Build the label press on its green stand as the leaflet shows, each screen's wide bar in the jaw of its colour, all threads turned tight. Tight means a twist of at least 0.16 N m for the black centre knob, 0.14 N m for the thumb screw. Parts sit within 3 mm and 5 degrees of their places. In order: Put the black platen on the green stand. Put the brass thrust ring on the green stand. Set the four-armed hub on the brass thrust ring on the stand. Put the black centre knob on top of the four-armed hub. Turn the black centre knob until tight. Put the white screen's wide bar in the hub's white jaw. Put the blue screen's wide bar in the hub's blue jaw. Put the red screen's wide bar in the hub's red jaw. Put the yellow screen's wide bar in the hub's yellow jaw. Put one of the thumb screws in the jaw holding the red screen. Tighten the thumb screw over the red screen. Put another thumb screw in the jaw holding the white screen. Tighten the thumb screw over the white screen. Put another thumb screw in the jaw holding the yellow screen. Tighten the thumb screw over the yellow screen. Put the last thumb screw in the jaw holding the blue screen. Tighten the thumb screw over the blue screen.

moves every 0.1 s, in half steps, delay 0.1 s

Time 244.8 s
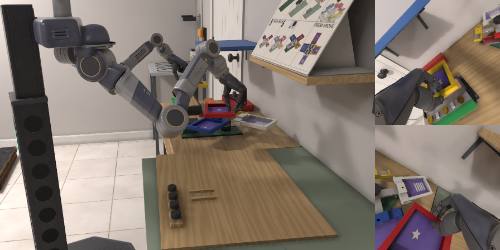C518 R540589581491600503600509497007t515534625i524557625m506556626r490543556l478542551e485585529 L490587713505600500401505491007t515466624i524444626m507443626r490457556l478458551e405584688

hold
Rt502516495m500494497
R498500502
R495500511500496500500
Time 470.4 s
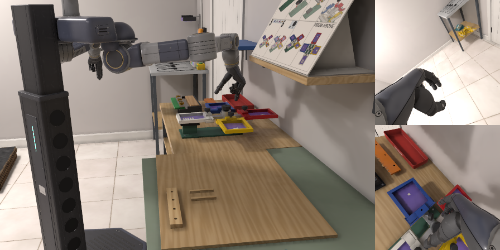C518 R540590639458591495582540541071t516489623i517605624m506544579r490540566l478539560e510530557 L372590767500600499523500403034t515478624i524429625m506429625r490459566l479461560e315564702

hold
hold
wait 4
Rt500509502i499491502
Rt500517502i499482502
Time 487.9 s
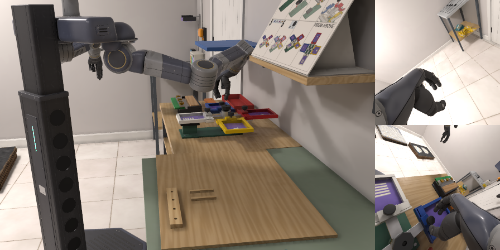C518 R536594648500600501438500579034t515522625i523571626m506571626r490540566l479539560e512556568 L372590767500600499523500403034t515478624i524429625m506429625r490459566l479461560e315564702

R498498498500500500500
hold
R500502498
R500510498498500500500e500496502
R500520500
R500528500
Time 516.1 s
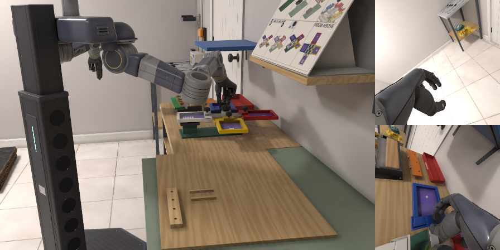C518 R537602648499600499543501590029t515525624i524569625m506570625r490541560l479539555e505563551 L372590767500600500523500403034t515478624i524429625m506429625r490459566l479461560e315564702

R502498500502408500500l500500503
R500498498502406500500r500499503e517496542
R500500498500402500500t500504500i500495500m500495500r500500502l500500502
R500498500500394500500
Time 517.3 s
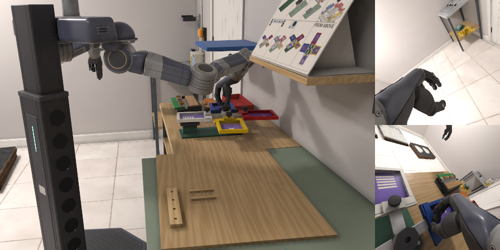C518 R537602648500600499442500582018t515530624i523563625m506564625r490540563l479539556e511560568 L372590768500600499523500403034t515478624i524429625m506429625r490459566l479461560e315564702

R500500498500584500500t502519494i499492498m499490497l500500498
R498498498500594500500t502521493i499491498m500489496r500500497l500501498e477512430
R498500498500596500500t503523492i498489497m500487495r500500497l501501498
R498500500502594500500t503526490i498488496m500486494l500501498e483508460
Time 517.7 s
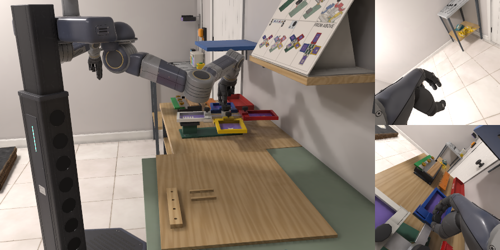C518 R537602648500600499505501600017t515531624i524562625m506564625r490540559l479540554e506563554 L372590767500600500523500403034t515478624i524429625m506429625r490459566l479461560e315564702

R498500500502592500500t503527489i498487495m499485493r500501498l500501498e481542490
R500500498500592500500
R500500498500592500500t504527489r500501498l500501498
R502500498500594500500
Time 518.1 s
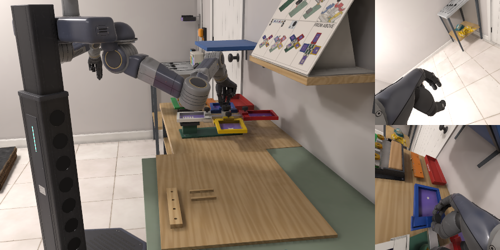C518 R537602649500600500567500574016t515532624i524561625m506564625r490541557l478541552e504568554 L372590767500600499523500403034t515478624i524429625m506429625r490459566l479461560e315564702

R500500498500596500500
R500498498500598500500t504526490r499502499e521498576
R502498498500586500500t502515495i498493498m500491497r500501500e521486574
R502498498500552500500t500504499i500498499m500498499r500500501
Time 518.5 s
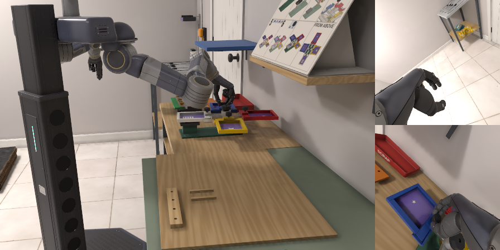C518 R538602649500600501599500515017t516531624i524562625m506564625r490542556l478542551e508568567 L372590768500600499523499403034t515478624i524429625m506429625r490459566l479461560e315564702

R500498496500516500500t500499500i500501500m500501500r500499500
R497498494500488500500t500498500i500502500m500502500r500499500
R499500494498462500500t500497500i500503500m500503500e496496466
R499500494498428502500t499497500i500503500m500504500
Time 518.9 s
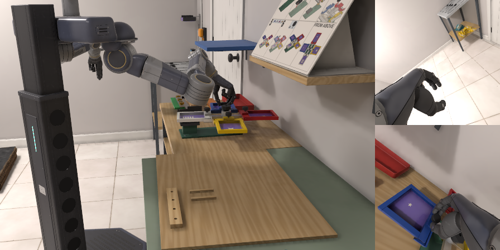C518 R538602649500600500598500520022t516528624i525565625m506567625r490541556l478542551e508568566 L372590767500600499523500403034t515478624i524429625m506429625r490459566l479461560e315564702

R500500496500404502500i500503500m500503500e483496426
R500498498502400500500m500501500e488480431
R500498498502404500500m500499500
R500498498502408500500t500498500m500499500r500500503l500500503
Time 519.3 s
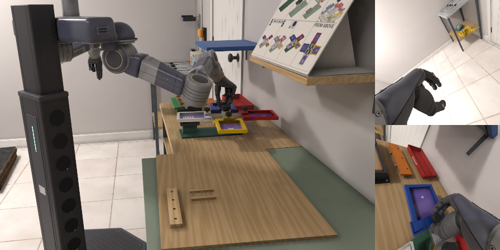C518 R537602648499600499562502578027t515526624i525568625m506569625r490541556l478542551e505565552 L372590767500600500523500403034t515478624i524429625m506429625r490459566l479461560e315564702

R502496500504412500500i499501500r500500504l500499503
R502496500502412500500r499501505l501497504
R500498500500408500500m501501500r500499505l500499503e517492536
R500498500502404500500t500503500i500496500m501496500r500499506l501499506
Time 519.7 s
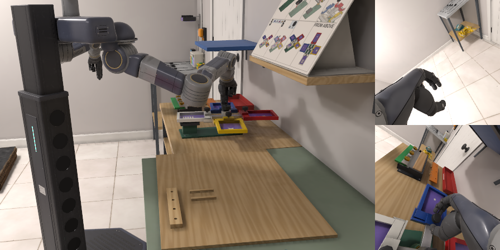C518 R538602648499600499500501600029t515525624i524569625m506569625r490541562l479540555e506564555 L372590767500600500523500403034t515478624i524429625m506429625r490459566l479461560e315565702

R500498498502398500500m500495500
R498498498500400500500t500504500i500496500m500495500e527470587
R498498500500436500500t500503500i500495500m499500500
R500498498502476500500t500503501i499500500m500501500
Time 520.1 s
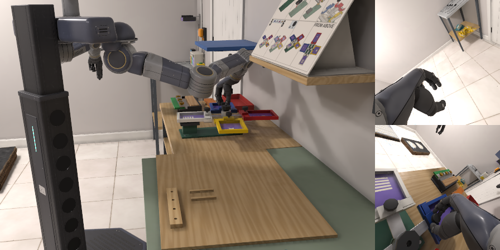C518 R538602649499600499440500580022t515528624i524565625m506565625r490540566l479539560e511560570 L372590768500600499523500403034t515478624i524429625m506429625r490459566l479461560e315564702

Rt500504499i500498499m500497499
R500500496t501516495i499493497m500491496r500500498l500500498
R500502498498508500500t503525490i498486495m500486494r500500497
R500502498498546500500t502520493i498489497m500489496l500500497
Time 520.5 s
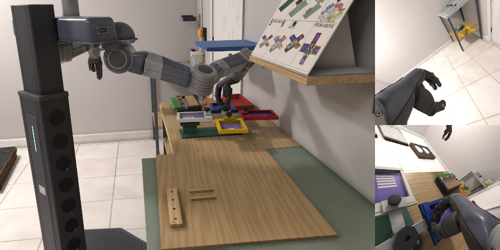C518 R538602648499600500440500580018t515531624i524563625m506564625r490540565l479539558e511560570 L372590767500600500523500403034t515478624i524429625m506429625r490459566l479461560e315564702

R500500498500586498500t502518494r500500497e479524424
R498498496500600498500t502520493m499489496r500500497l501500498
R498498496502598500500t503524491i498488496m499487495r500500497l501501498e478508436
R498500498502594500500t504527489i498486495m499485494r500500497l501501498e481512456
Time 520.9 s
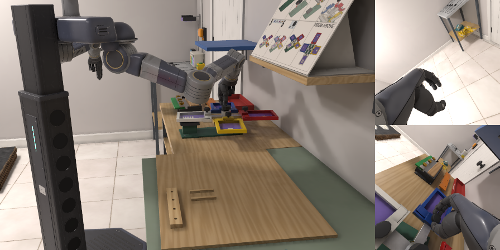C518 R538602648500600499503501600017t514531624i523563625m506564625r490540561l479540556e506564555 L372590767500600500523500403034t515478624i524429625m506429625r490459566l479461560e315564702

R498502498500594500500r500500497l500500498e478542487
R498500498500586500500l500500498e478566517
R500498498500568500500r500501498l500500498
R500500498500554500500
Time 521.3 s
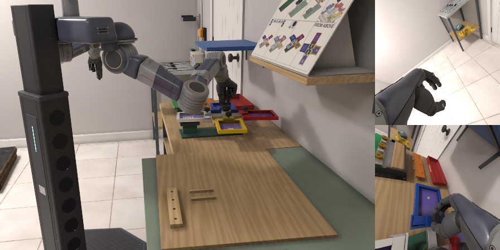C518 R538602649499600500560500580017t513531623i524563625m506564625r491540558l479540553e502573555 L372590767500600499523500403034t515478624i524429625m506429625r490459566l479461560e315565702

R500500498500548500500t506524491i498488496m500486494r499501498l500501498
R498500496500548500500t507525490i498488496m499485494r499501499
R498500496500548500500t508526489i497487495m499484493
R498500496498546500500t509526489r500502499l500501499
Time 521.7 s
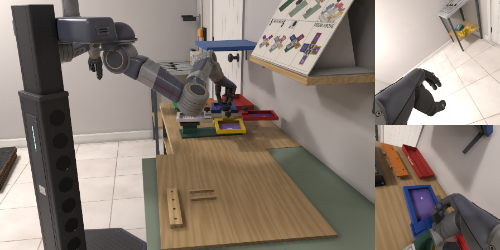C518 R538602649500600501584500555016t511532623i524562625m506564625r490541557l479541551e503575559 L372590768500600499523500403034t515478624i524429625m506429625r490459566l479461560e315564702

R500500496498546500500m500483493
R500500496500540500500
Rt512526490
R497500494498508502500
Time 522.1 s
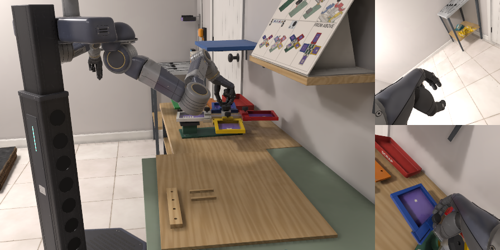C518 R538602649501600501595499532016t509532623i524562624m507565626r490543556l478542550e504576565 L372590768500600499523499403034t515478624i524429625m506429625r490459566l479461560e315565702

Rt514526489m499482492
R497500494
R497500494498506502500
R497500494500518502500t515527489
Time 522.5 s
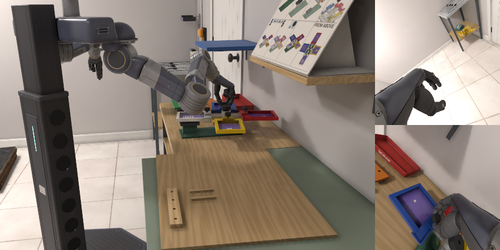C518 R538602649500600501595500530016t510532623i524562625m508565626r490543556l478542550e504576565 L372590767500600499523500403034t515478624i524429625m506429625r490459566l479461560e315565702

R497500494500524500500
hold
R496500497498506502500
Rt516527488m497481491
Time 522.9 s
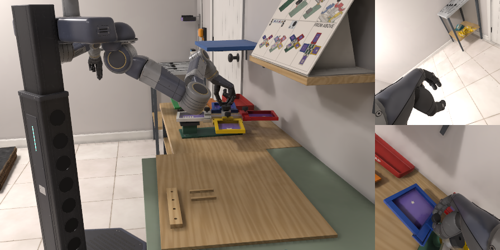C518 R538602649501600501598499520016t510532623i524562625m508565626r490543556l478542550e504576568 L372590768500600499523499403034t515478624i524429625m506429625r490459566l479461560e315565702

hold
R497500494498492502500t516524490i497488496m498483492
R497500494498470502500t512521492i498489497m499484493e497496474
R497500492498454500500t502516494
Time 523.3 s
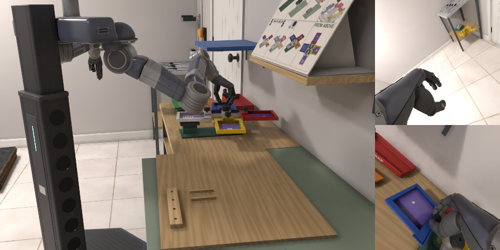C518 R538602650500600501596500530005t529540620i523559624m506562624r490543556l478542550e504575566 L372590768500600499523499403034t515478624i524429625m506429625r490459566l479461560e315564702

R499500490500448500500t489509497i499494498m500491496
R503500488500458500500t488505499i499494498m500492497
R505500487500478500500t488504500m500493498
R505500487t488503500
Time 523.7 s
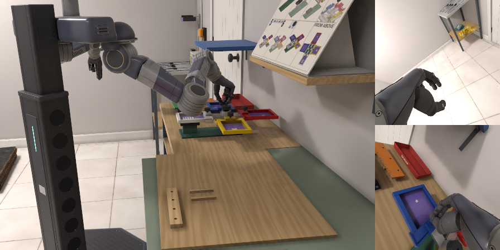C518 R537602650500600501583499555000t530548618i522556623m506558624r490543556l478542550e503576560 L372590768500600499523499403034t515478624i524429625m506429625r490459566l479461560e314564702

Rt488503500m500492498
Rm500492497
R500500496500500500500t488504499i500493498
Rm500491496
hold
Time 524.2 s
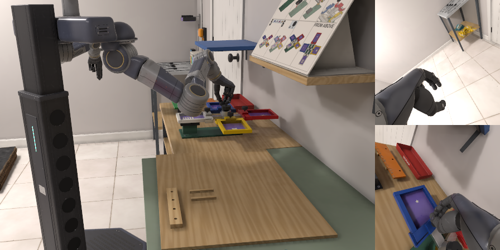C518 R537602650500600501583499555000t529547619i523555624m506557624r490543556l478542550e503576560 L372590768500600499523499403034t515478624i524429625m506429625r490459566l479461560e315564702

R503500492t489505498
Rt492504499i499494498m500492497l500500501
Rt491496502i499500500m500498499r500499502l500500502
Rt490484504i500509501m500508500r500498506l501497504
Rt489478505i501514502m500513501l501498505
Rt487476505m500513501r500499507
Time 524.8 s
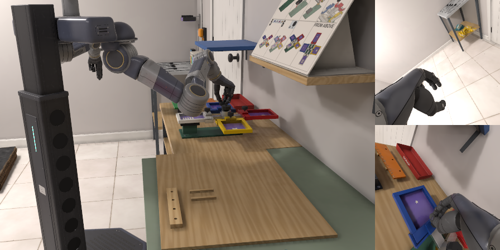C518 R537601651500600501583499556001t528544620i523560624m506560624r490541560l479540554e503576561 L372590768500600499523499403034t515478624i524429625m506429625r490459566l479461560e315564702

Rt485476504m500507501l500500502
Rt481478502m500502500r500499503l500500502
Rt481479502r500500502
Rt479482501l500500502
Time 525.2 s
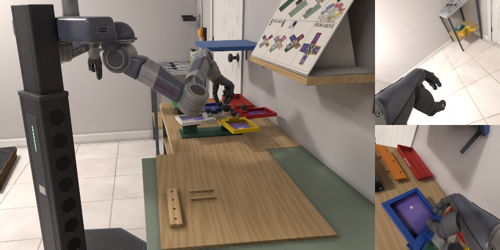C518 R536601652500600502583499555027t527527623i524569626m506570625r490540565l478540557e503576561 L372590768500600499523499403034t515478624i524429625m506429625r490459566l479461560e315564702

Rt478486500
R508504479t476490499
R506506469t474494499l500500501
R505506461496498500500t482497500i500493500m500495500l501499501
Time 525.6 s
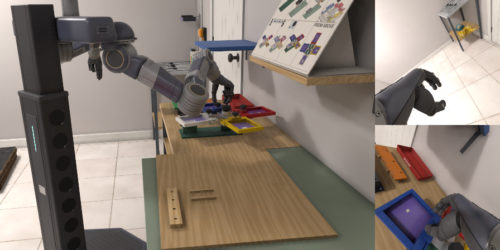C518 R536601651500600502584499555037t526518625i524569626m506570625r490540566l478540559e502576560 L372590768500600499523499403034t515478624i524429625m506429625r490459566l479461560e315564702

Rt487500500
Rt487500500i499493500m500495500
Ri499493499m500495500
Ri500493499m500495500
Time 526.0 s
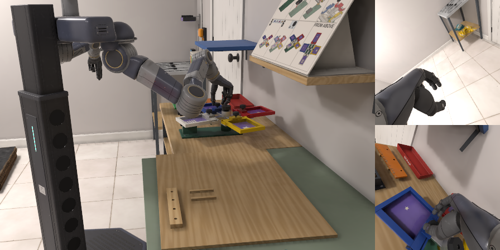C518 R535602649499600502584500555028t533520624i524561626m506565625r490540566l479539560e502577559 L372590768500600499523499403034t515478624i524429625m506429625r490459566l479461560e315564702

R512502480i500494500m500495500
Ri500495500m500495500
Ri500495500m500495500
Ri500496500m500495500
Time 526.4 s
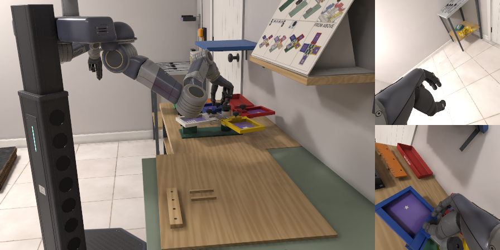C518 R535602649499600502584500555020t533520624i524554626m506558626r490540566l479539559e502577559 L372590768500600499523499403034t515478624i524429625m506429625r490459566l479461560e315564702

Rm500495500
Rm500495500
Rt482508500i499497499m500498499r500500499
Rt483515498i498494497m500496497r500500497l500501498
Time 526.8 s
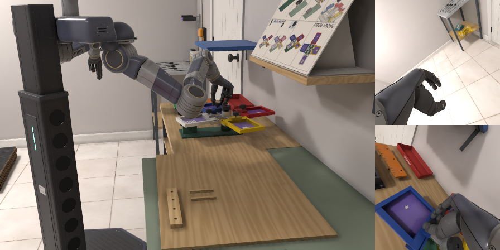C518 R535602649499600502584500555016t533521624i524551626m506552626r490540566l479539559e502577559 L372590768500600499523499403034t515478624i524429625m506429625r490459566l479461560e315564702

Rt484522495i498491496m499493495l500500497
Rt485521495i497488495m499493496r500500497
Rm500494498r500500497l501500497
Rm500495498r500500497
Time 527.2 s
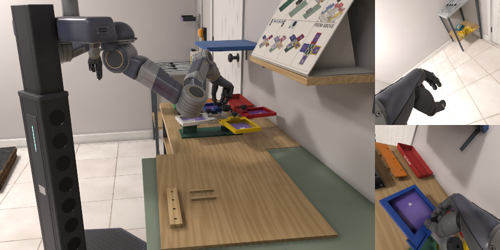C518 R535602649499600501583500555006t534529623i525551626m505548622r490540563l479539557e502577559 L372590768500600499523499403034t515478624i524429625m506429625r490459566l479461560e315564702

Rr500500497l501501498
Rr500500497l500500498
hold
Rr500501497l500500498
hold
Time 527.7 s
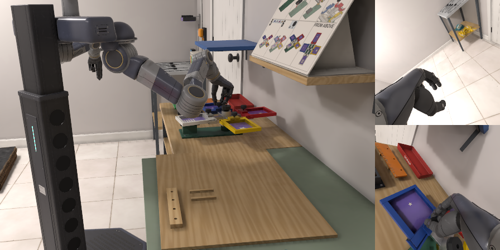C518 R535602649499600501583500555006t534529623i524551626m506548623r491540559l479539553e502577559 L372590768500600499523499403034t515478624i524429625m506429625r490459566l479461560e315564702

hold
Rt489517496i496488496m500496498r499501499l500501499
Rt488511498i498497498m500504500r499500502l500500501
Rt487500500i500512500m501516502r500499506l500499503
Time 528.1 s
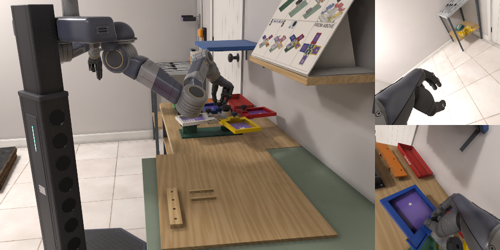C518 R535602649499600501583500556006t535530623i524552626m506549623r490541557l479540552e501577559 L372590768500600499523499403034t515478624i524429625m506429625r490459566l479461560e315564702

Rt486493501i500515499m500522502r500499505l500499507
Rt484490502i500519498m500519502
Rt482488503m500510501r500500502
Rt478489502i500506500m500503500r500500502
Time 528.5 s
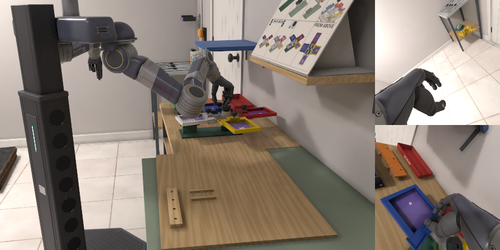C518 R535602648499600501583500555029t534527623i524571625m506571625r490540563l478539558e502577559 L372590768500600499523499403034t515478624i524429625m506429625r490459566l479461560e315564702

Rt476490501r500500502l501500501
Rt473490501r500500502
R510498483t471491500r500500502
R512492482t473496499
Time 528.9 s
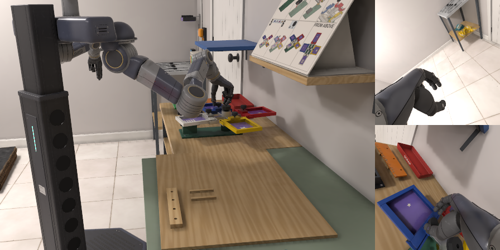C518 R536602647500600500584500555040t512516625i524572625m507571625r490540565l479539559e501577558 L372590768500600499523499403034t515478624i524429625m506429625r490459566l479461560e315564702

R502482496t496504499
R498474500t507506501
R494464501500496500500t510506501
R492462497498494498500
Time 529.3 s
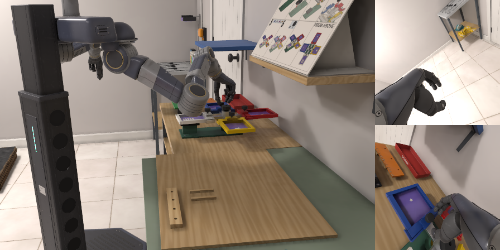C518 R537596646499600500583500556035t511521624i524572625m507571625r490540566l479539559e503574558 L372590767500600499523500403034t515478624i524429625m506429625r490459566l479461560e315564702

R487470494498492498500t504501500e510480497
R485482494498492500500e505486493
R487494494500492500500t501500500
R491500495500494500500
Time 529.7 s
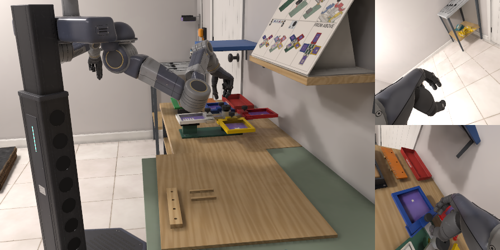C518 R534592645500600499579500561034t515522624i524572625m507571625r490540566l479539559e504571557 L372590767500600500523500403034t515478624i524429625m506429625r490459566l479461560e315564702

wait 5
R498498498
hold
hold
R500504504
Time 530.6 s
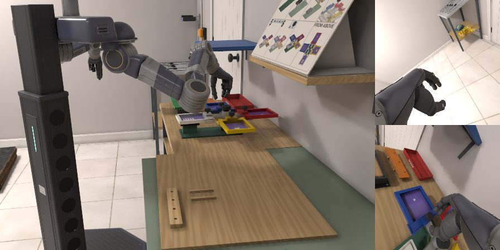C518 R533592645500600499579501562034t515522624i524572625m507571625r490540566l479539559e504572557 L372590767500600499523500403034t515478624i524429625m506429625r490459566l479461560e315564702

R503510508
R505520511
R505528511502500500500
R505532507
